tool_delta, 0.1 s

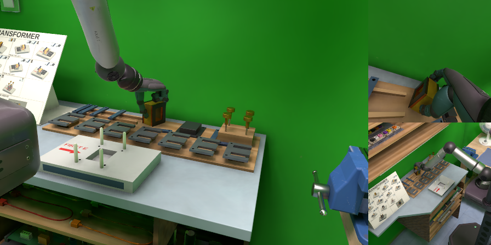R -79 300 936, 23 93 27, 61 -36 71, 61, tips 15 9 125, 23 85 125, 6 85 125, -10 40 59, -21 40 53. Base. Camera 361, 2 34 94, 100 -6 0

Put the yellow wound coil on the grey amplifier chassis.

R500500500500500500485t502529495i499485499m500485497r500501498l500501498 B500500500
